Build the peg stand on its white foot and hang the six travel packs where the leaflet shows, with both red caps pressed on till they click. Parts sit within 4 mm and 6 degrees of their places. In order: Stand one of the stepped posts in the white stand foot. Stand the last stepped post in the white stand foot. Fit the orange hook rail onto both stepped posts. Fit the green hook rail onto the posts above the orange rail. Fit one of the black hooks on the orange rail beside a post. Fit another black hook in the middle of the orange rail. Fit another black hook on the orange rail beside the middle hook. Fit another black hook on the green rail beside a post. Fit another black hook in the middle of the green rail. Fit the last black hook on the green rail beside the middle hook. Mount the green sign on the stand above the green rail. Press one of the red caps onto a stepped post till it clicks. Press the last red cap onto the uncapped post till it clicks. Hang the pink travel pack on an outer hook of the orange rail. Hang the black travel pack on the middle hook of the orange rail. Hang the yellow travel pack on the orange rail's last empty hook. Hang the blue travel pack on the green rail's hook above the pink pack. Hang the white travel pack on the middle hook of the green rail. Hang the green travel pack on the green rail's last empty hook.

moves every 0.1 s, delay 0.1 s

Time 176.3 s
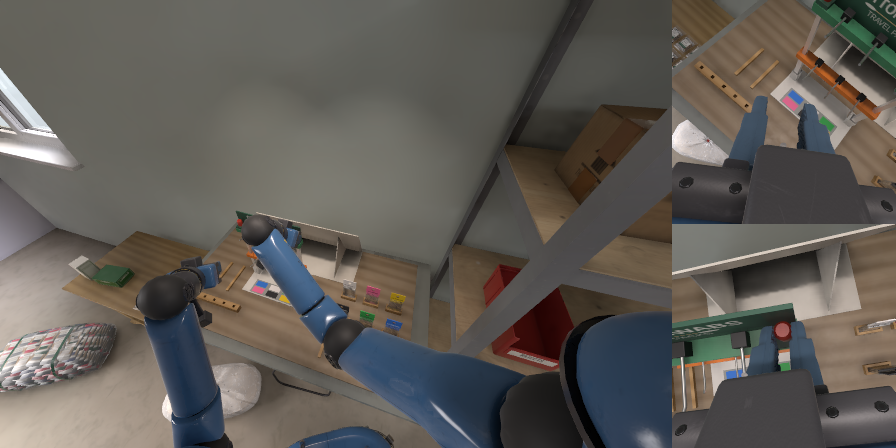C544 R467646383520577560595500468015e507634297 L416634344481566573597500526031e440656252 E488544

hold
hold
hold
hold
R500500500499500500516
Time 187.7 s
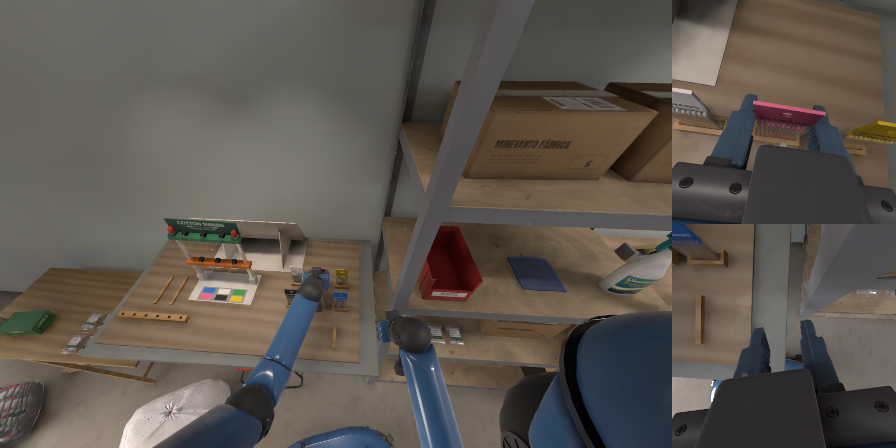C544 R539687330493588547599499516031e556655225 L483701389505564577600500494049e458650268 E488544

L494467493501501499500
L487466484503502498500
L481466475504503496500
L477467471505504495500
L474467471505505496500
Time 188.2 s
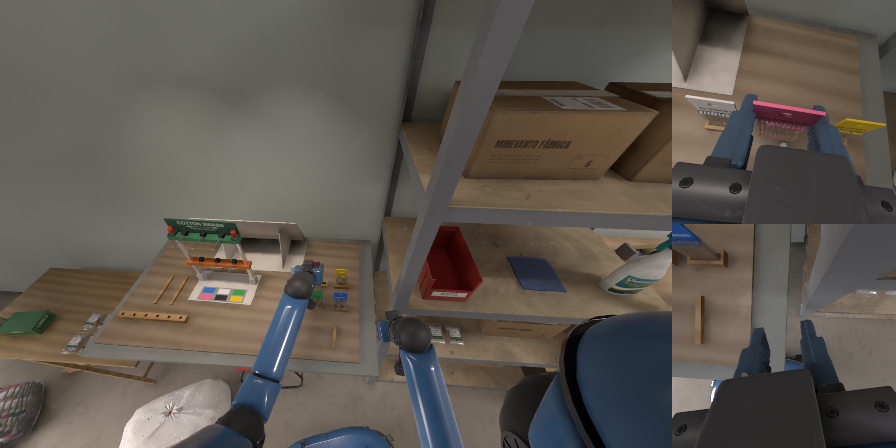C544 R539687330493588547599499516031e556655225 L478683382509561578600496491049e453654258 E488544

L470470472504505497500
L466475473503504497500
L460483478501504499500
L454491483500503501500
L450501490498503503500
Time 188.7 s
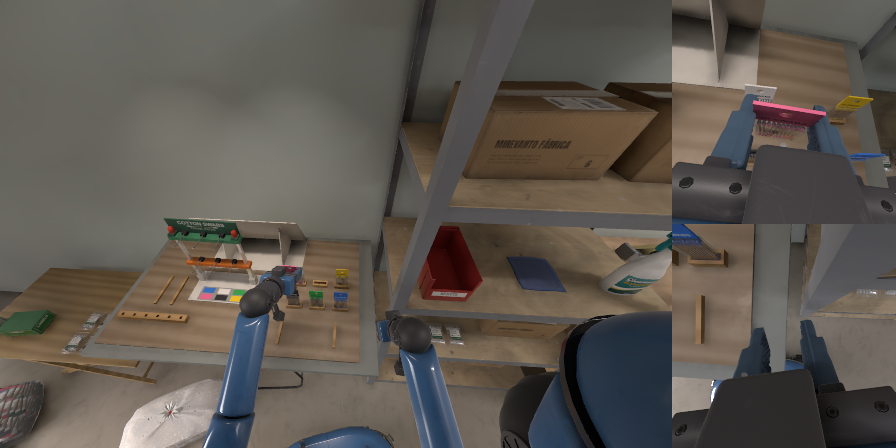C544 R539687330493588547599499516031e556655225 L461668367520556581598492482049e447658243 E488544

L448509494497502505500
L448513498496501506500
L449515499496501506500
L449515499495502506500
L449515499495501506500
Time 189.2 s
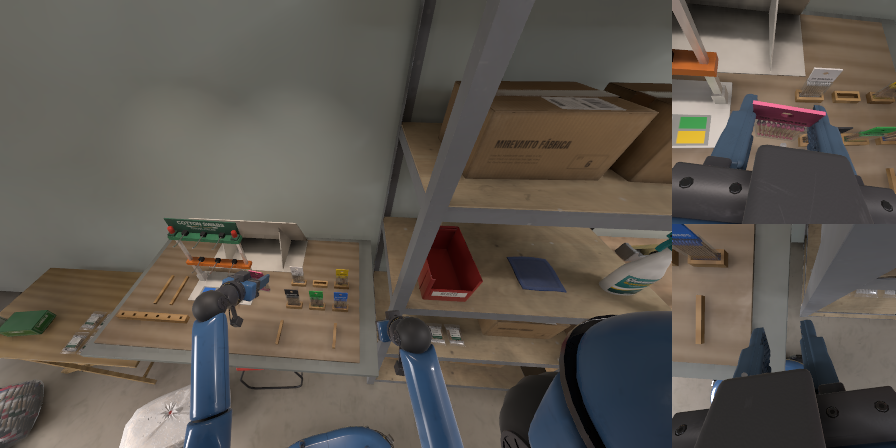C544 R539687330493588547599499516031e556655225 L433673363518562577597499478049e442658244 E488544

L450515499496501504500
L451516499497501500500
L451516499498501495500
L452516500499501491500
L451515501500499492500
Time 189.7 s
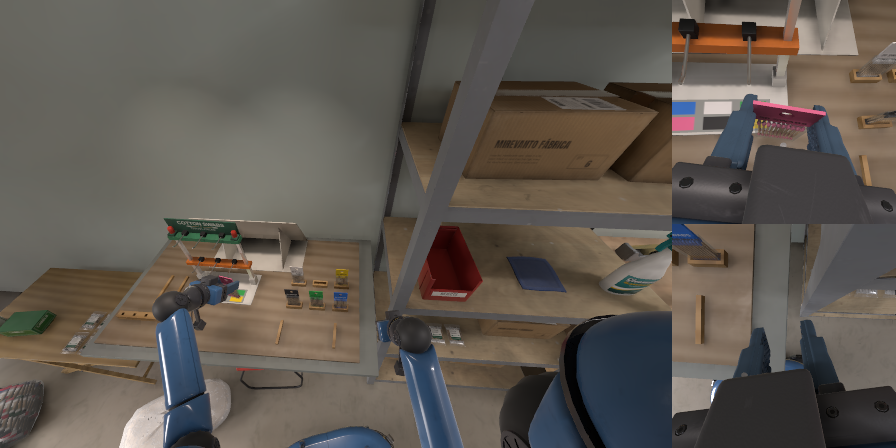C544 R539687330493588547599499516031e556655225 L406681362520567572597499475049e433656252 E488544

L450513503500496495500
L449512504501492500500
L449511506502489504500
L456510510501490506500
L465507515501491507500
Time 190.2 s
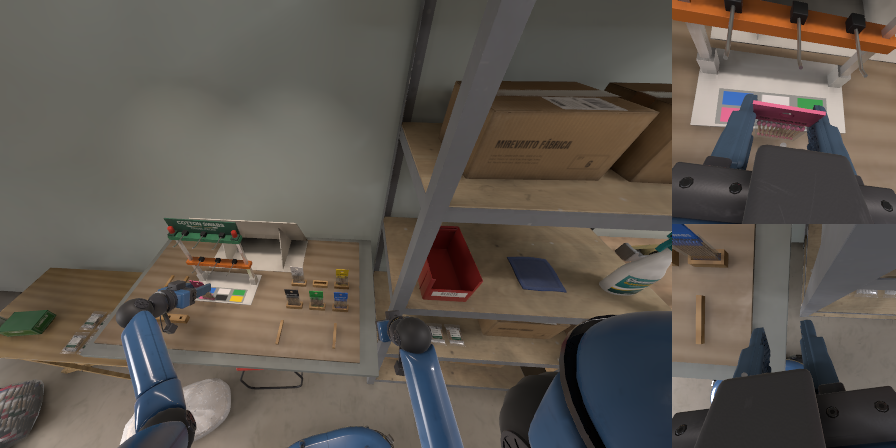C544 R539687330493588547599499516031e556655225 L378689364517564575598493484049e421650259 E488544

L480504519501494505500
L493501520
L499500514500499501500
hold
hold
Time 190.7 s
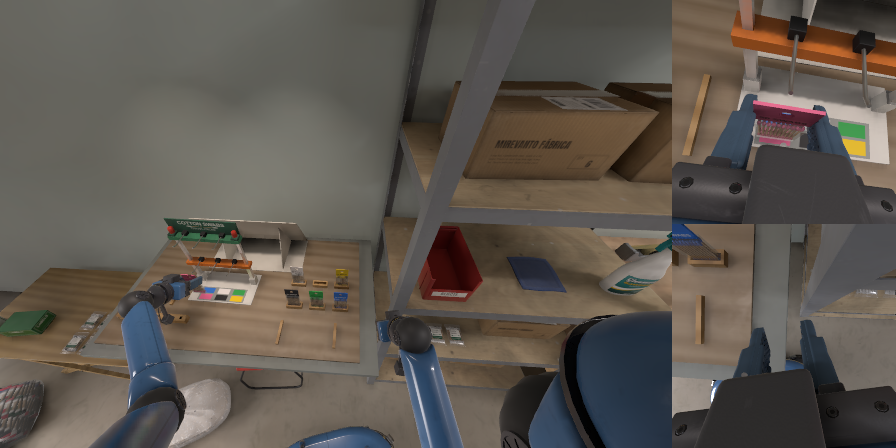C544 R539687330493588547599499516031e556655225 L368691372506564576600500492049e415645266 E488544

hold
L501498505
L502498511
L502500513
L502502513
